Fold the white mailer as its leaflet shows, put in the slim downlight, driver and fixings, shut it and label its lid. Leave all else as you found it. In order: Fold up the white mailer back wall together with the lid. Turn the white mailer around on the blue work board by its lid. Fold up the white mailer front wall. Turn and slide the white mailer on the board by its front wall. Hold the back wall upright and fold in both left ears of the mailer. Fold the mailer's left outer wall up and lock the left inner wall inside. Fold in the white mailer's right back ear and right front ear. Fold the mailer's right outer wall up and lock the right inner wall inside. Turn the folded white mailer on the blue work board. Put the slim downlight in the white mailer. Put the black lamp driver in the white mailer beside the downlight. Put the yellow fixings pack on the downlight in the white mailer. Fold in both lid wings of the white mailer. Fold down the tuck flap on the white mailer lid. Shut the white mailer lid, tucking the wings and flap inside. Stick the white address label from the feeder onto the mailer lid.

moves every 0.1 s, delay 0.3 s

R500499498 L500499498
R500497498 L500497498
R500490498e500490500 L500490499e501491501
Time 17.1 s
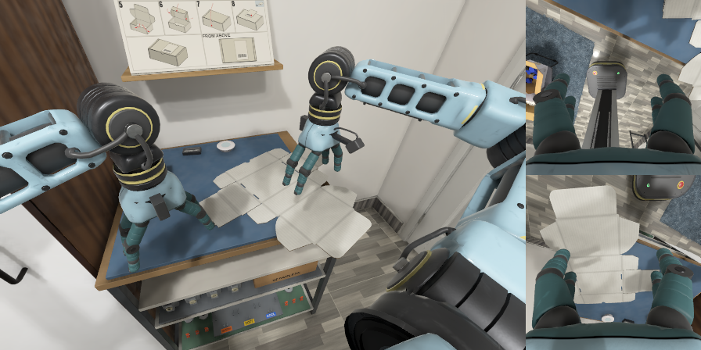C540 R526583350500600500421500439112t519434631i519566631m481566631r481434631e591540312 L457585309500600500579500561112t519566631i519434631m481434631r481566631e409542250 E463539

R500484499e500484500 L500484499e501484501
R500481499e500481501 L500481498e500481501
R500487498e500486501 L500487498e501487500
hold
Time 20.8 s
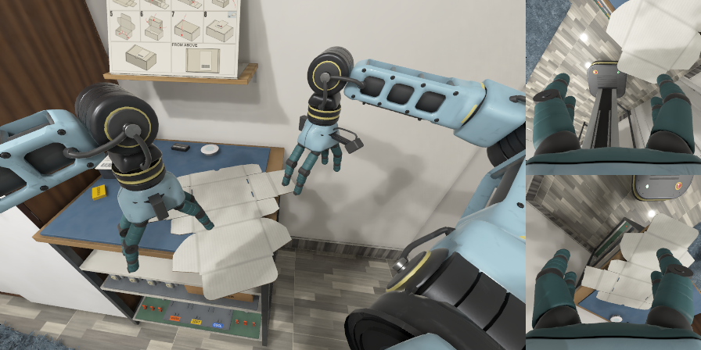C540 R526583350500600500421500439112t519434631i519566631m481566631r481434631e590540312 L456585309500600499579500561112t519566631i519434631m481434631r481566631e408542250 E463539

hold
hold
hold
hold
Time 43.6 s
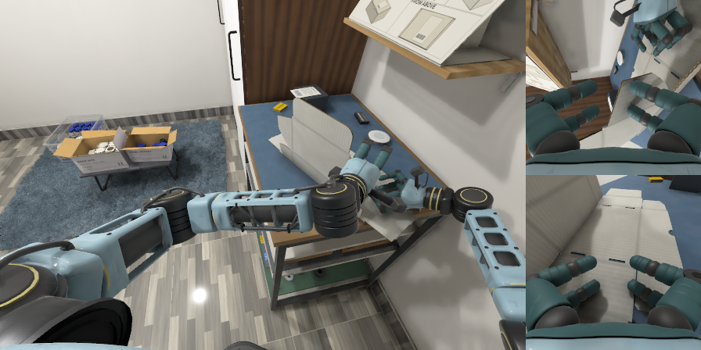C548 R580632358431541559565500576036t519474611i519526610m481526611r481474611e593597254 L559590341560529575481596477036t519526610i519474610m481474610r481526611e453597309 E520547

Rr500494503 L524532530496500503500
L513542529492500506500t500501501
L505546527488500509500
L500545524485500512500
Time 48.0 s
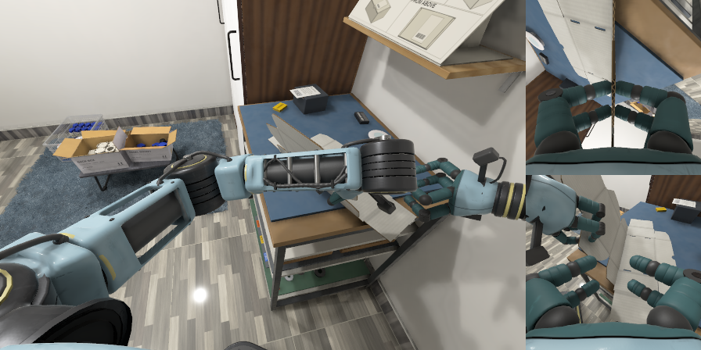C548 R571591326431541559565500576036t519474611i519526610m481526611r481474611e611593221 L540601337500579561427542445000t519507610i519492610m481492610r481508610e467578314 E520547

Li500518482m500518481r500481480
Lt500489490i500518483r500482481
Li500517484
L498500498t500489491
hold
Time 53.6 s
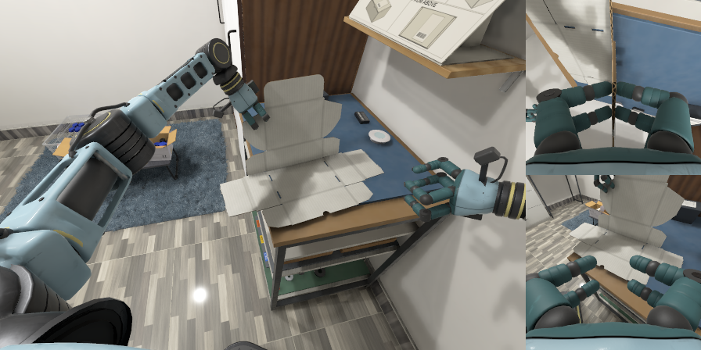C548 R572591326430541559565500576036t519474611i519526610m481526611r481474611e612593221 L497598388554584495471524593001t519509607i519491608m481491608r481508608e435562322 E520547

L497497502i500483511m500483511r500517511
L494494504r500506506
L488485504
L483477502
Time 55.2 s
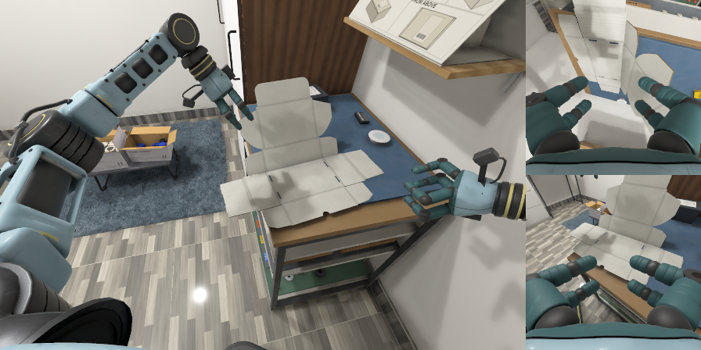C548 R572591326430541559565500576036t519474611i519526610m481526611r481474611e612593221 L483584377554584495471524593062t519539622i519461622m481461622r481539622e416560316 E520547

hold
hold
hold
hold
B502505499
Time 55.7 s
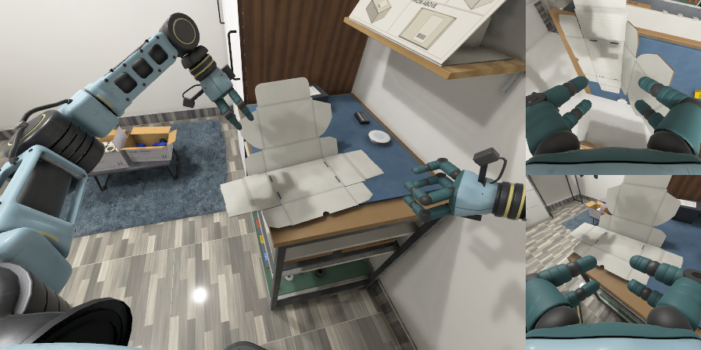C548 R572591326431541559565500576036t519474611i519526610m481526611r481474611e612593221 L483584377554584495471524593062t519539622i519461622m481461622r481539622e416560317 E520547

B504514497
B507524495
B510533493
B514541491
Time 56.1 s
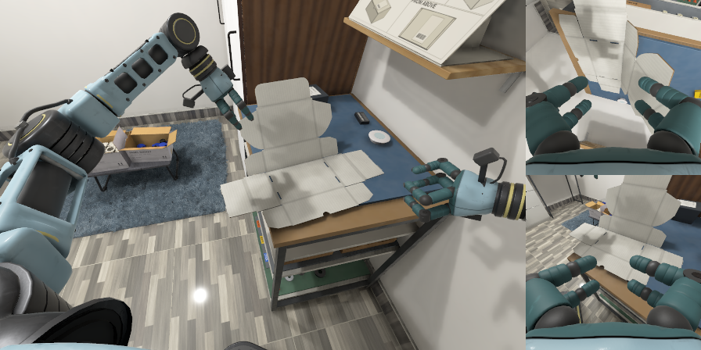C548 R571591326430540559565500576036t519474611i519526610m481526611r481474611e612593221 L483584377554584495471524593062t519539622i519461622m481461622r481539622e416560317 E520547

B516549489
B518555488
B519560487
B520563486
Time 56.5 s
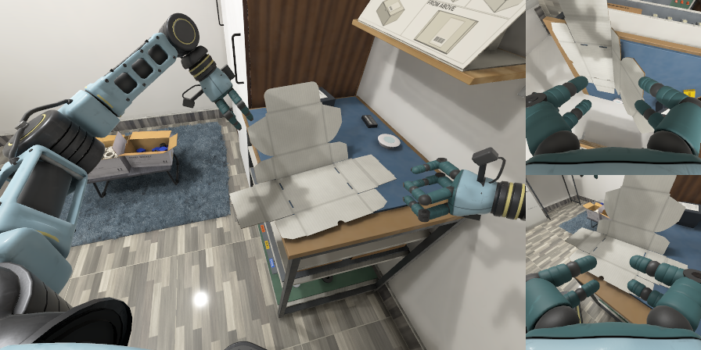C548 R571591326430541559565500576036t519474611i519526610m481526611r481474611e614593220 L483584377554584495471524593062t519539622i519461622m481461622r481539622e418560315 E520547

B521565486
B522566486
B521565486
B520562486
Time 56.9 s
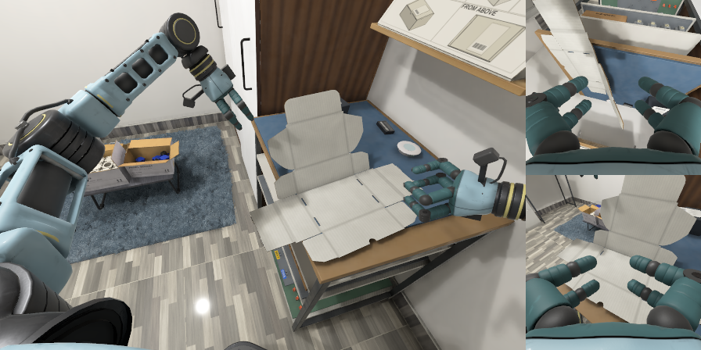C548 R572591326430541559565500576036t519474611i519526610m481526611r481474611e615593219 L484584377554584495471524593062t519539622i519461622m481461622r481539622e418560314 E520547

B519558487
L501498497500500500500 B517553489
B515546490
B512538492
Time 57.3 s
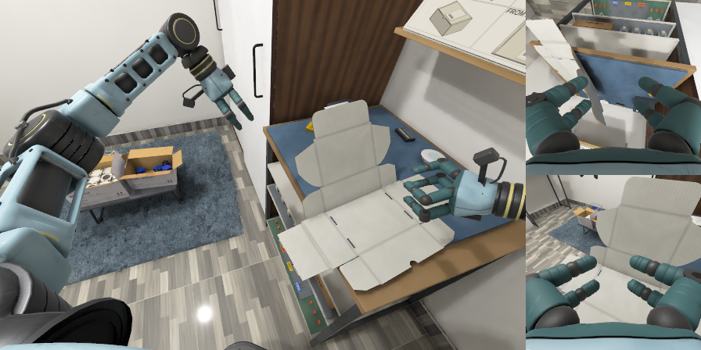C548 R572591326431541559565500576036t519474611i519526610m481526611r481474611e615593219 L484584377554584495471524593062t519539622i519461622m481461622r481539622e419560314 E520547

B509529494
B506520496
B503510497
hold
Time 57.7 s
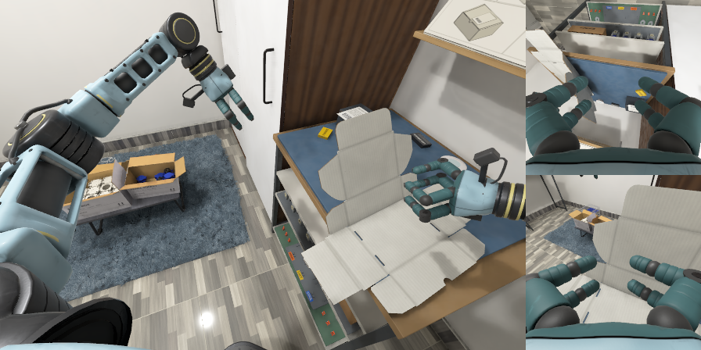C548 R572591326431541559565500576036t519474611i519526610m481526611r481474611e614593219 L484584376554584495472524593062t519539622i519461622m481461622r481539622e418560315 E520547

hold
hold
hold
hold
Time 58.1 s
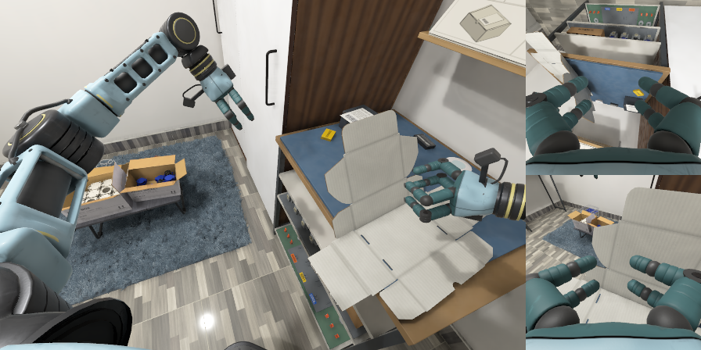C548 R572591326431541559565500576036t519474611i519526610m481526611r481474611e612593220 L484584376554584495472524593062t519539622i519461622m481461622r481539622e416560316 E520547

hold
hold
hold
R500502499 L500502499
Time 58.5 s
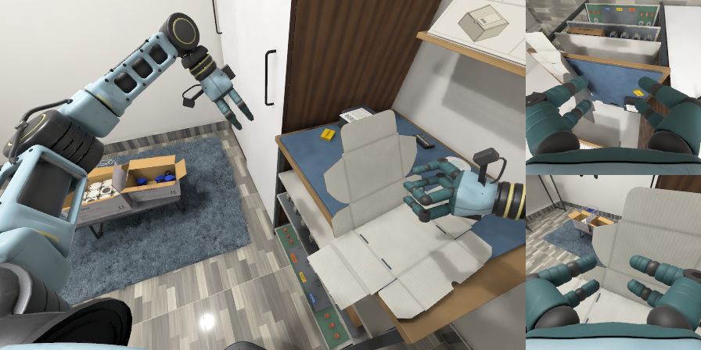C548 R572591326431541559565500576036t519474611i519526610m481526611r481474611e612593221 L484584377554584495471524593062t519539622i519461622m481461622r481539622e416560316 E520547

R500509499e499510501 L500509499e502509501
R499519499e499518501 L499519499e502518501
R500526499e499525501 L500526499e501525500
R500527499e499526501 L500527499e501526500
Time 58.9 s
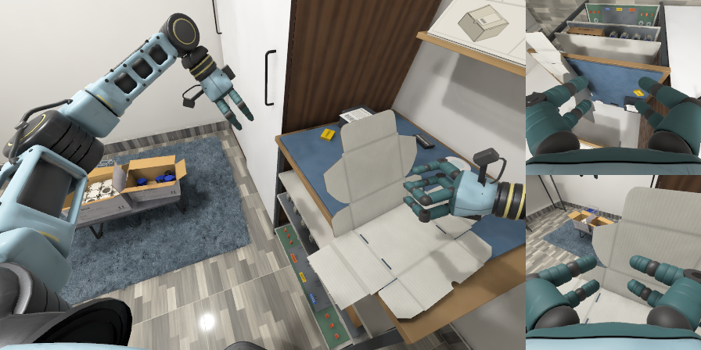C548 R572591326430541559565500576036t519474611i519526610m481526611r481474611e612593221 L484584377554584495471524593062t519539622i519461622m481461622r481539622e416560317 E520547

R500524499e500525501 L500523499e502525501
R499516499e501521503 L499516498e502520501
hold
hold
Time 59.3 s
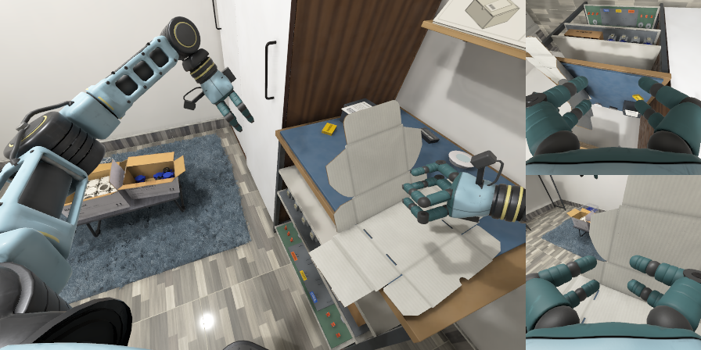C548 R572593326430541559565500576036t519474611i519526610m481526611r481474611e611593220 L484586377554584495471524593062t519539622i519461622m481461622r481539622e416559316 E520547

hold
L500500499
hold
R500500499
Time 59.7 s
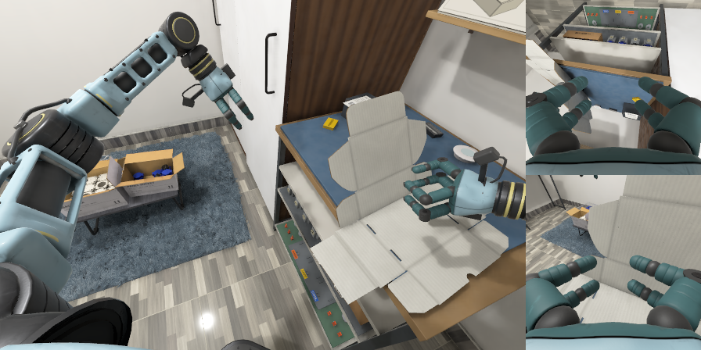C548 R571591326431541559565500576036t519474611i519526610m481526611r481474611e612593221 L483584377554584495471524593062t519539622i519461622m481461622r481539622e416560316 E520547

E494500
E473498
E441496
E407493
E381491
E367490
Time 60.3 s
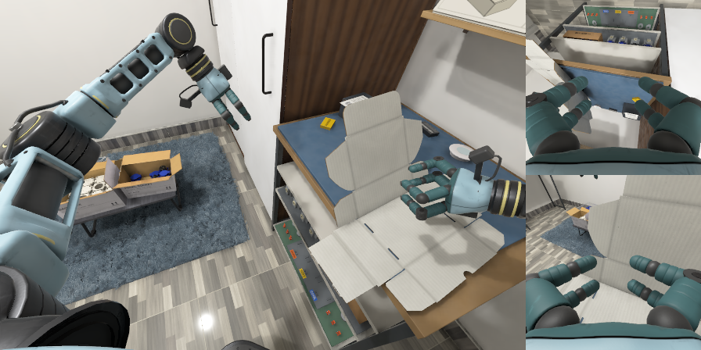C548 R569591328429541557563500578036t519474611i519526610m481526611r481474611e612593224 L479584376554584496469524592062t519539622i519461622m481461622r481539622e414560314 E518547

E368490
E384491
E413494
hold
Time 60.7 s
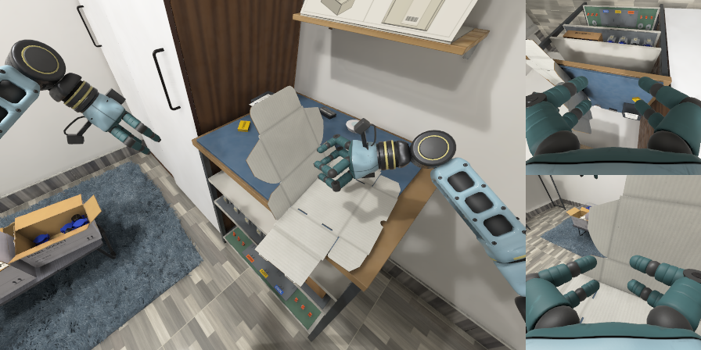C546 R519592349411541521523500597036t519474611i519526610m481526611r481474611e603594274 L418585354550584520432524569062t519539622i519461622m481461622r481539622e385560269 E493545

hold
hold
hold
hold
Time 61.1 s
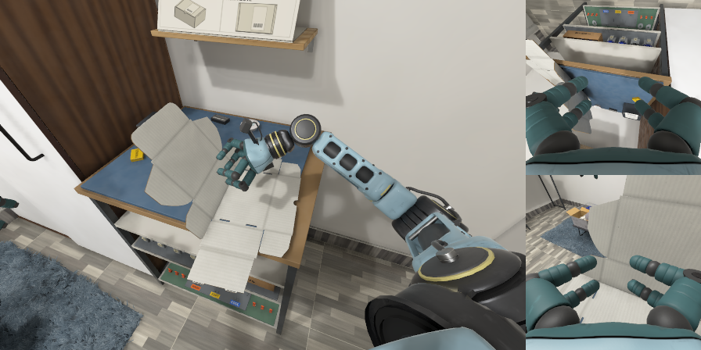C544 R469592347410541483481500598036t519474611i519526610m481526611r481474611e576595313 L374585310538584539410524536062t519539622i519461622m481461622r481539622e379561220 E469543

hold
hold
R520509504516495497500 L526505495497490497500t500491492i500511490m500511490r500489490
R539518509532490493500 L553511492495479494500t500487488i500513488m500513488r500487488
R553524512543484490500 L573515490493472492500i500511489m500511489r500489489
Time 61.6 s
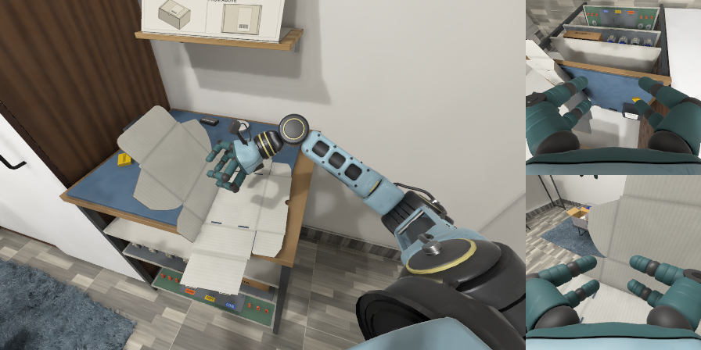C544 R465592346411541480478500598036t519474611i519526610m481526611r481474611e574595315 L372585306537584540409524533062t519539622i519461622m481461622r481539622e379561216 E467543

R556525512545480488500 L579514492493470491500t500491494i500509494m500509494r500491494
R556526513544478486500 L578511503493470490500t500490498i500509497m500509497r500491497
R556527514543477485500 L576509514493470489500t500499499i500502499m500502499r500498499e503502519
R556527513543477484500 L574505524494470488500t500493495i500512493m500511493r500489493e505499533
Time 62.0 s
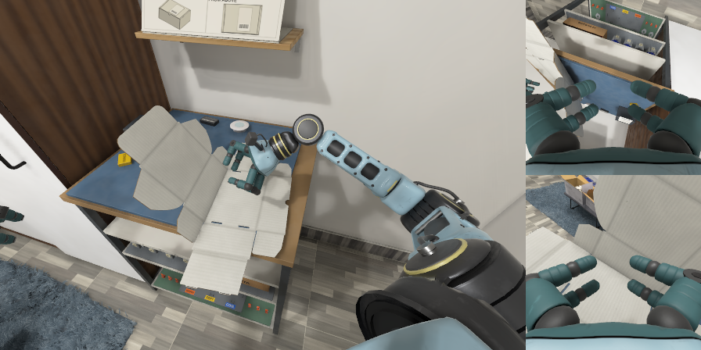C544 R478599350417553487465467588036t519474611i519526610m481526611r481474611e581591313 L389589305531584543405531509037t519526611i519473611m481473611r481527611e378564209 E467543

R556527512542477484500 L574502528495470489500t500497499i500504498m500504498r500496498e509500544
R558528512536479485500 L574501529496470489500t500491496i500512493m500512493r500488493e515501553
R557527512528482487500 L573500530496471488500t500500502i500499503m500500503r500500503e520502556
R541519509517488491500 L573501531497470488500t500497499i500505499m500505499r500495499e526500558
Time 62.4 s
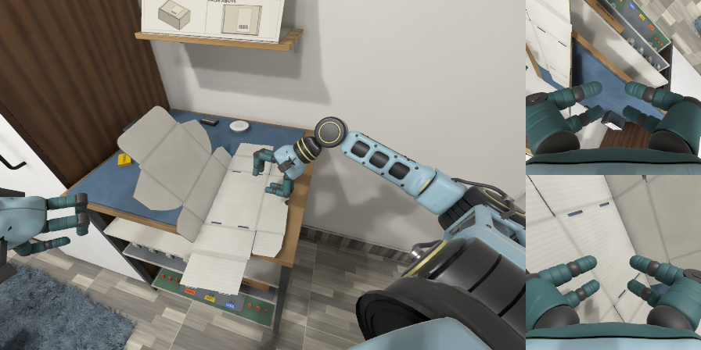C544 R498609355429571499438438549036t519474611i519526610m481526611r481474611e593583307 L416593310525585547414542471020t519518607i519482607m481482607r481518607e379565212 E467543

R522510504 L572503532497470488500t500503503i500496504m500496504r500504504
R506502501503498497500 L568509534498469488500
R501500499 L561519538498469487500
L549532542499469487500
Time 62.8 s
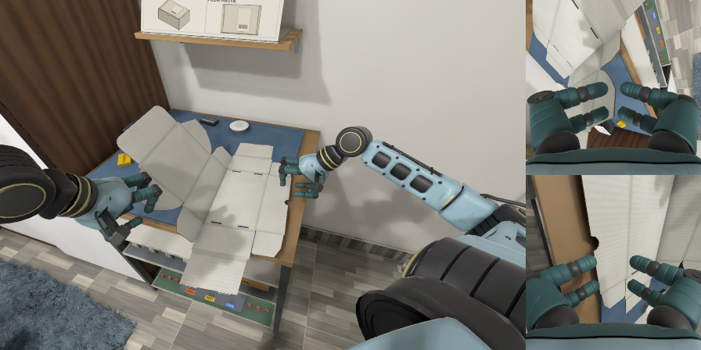C544 R515617360438578510424437515036t519474611i519526610m481526611r481474611e599584297 L441593322519584550436550441011t519515607i519487606m481487606r481513606e385565231 E467543

L538543545500472488500
L531551547501479492500
L526551544501488495500
L517536530
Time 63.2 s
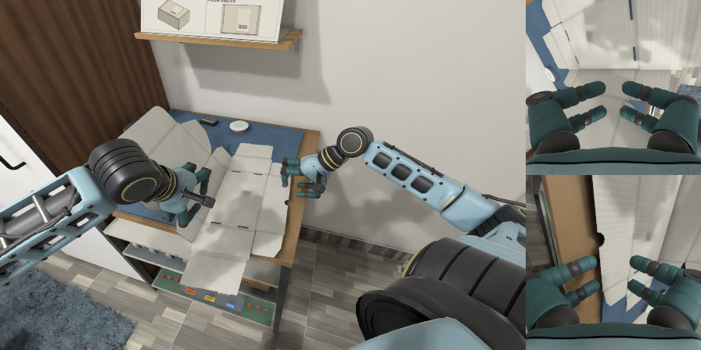C544 R516618360439579510422439513036t519474611i519526610m481526611r481474611e599583297 L461601336513584553470554421017t519517609i519484609m481484609r481516609e400568250 E467543

L508517514501498499500
hold
L499500499
L499500499501500500500
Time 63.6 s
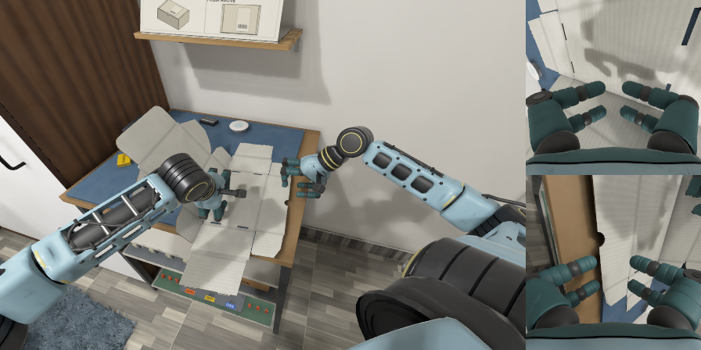C544 R516618359439579510422439513036t519474611i519526610m481526611r481474611e599583296 L469617349510584554485555418018t519517609i519483609m481483609r481517609e415575259 E467543

hold
R500500499
R499504499 L500504499
R499509499 L500510499e501501500
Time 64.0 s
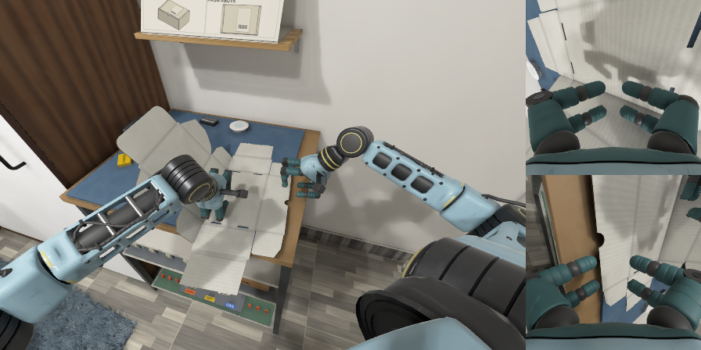C544 R516618360439579510422439513036t519474611i519526610m481526611r481474611e599583297 L469617350510583555486556418018t519517609i519483609m481483609r481517609e417576260 E467543

R499512499 L500514499
R499513499 L499514499
R499513498500501500500 L499514499
R498512498 L499514499
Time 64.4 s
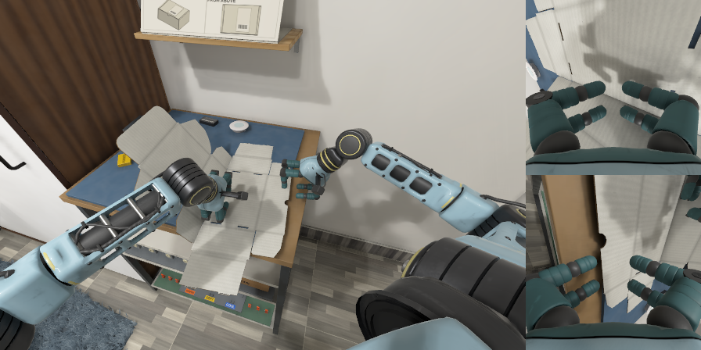C544 R516620360439579510422439513036t519474611i519526610m481526611r481474611e599583297 L469620350510583555486556418018t519517609i519483609m481483609r481517609e417576260 E467543

R499508498 L500510498
hold
R500501499
Lr500502501
